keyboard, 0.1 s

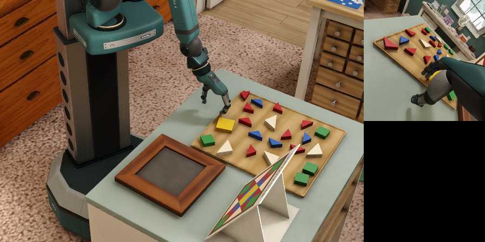R 159 1308 1628, -6 100 4, 82 7 -56, 61, tips 15 9 125, 24 85 125, 7 85 125. Base. Camera 1352, 2 65 76, 100 -4 0

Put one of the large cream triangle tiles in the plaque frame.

> f4 j1
